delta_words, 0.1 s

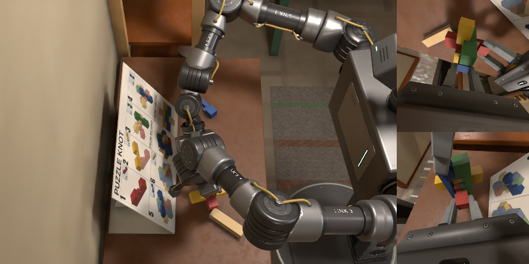R 26 1525 729, 19 67 -72, -94 -9 -33, 27. L 64 1463 679, 34 91 25, -31 -14 94, 27. Base. Camera 2440, 1 87 50, 100 -1 0

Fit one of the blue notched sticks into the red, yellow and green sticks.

R up 1 tipaway 0 close 27 L left 3 up 1 near 1 close 26 B500500500
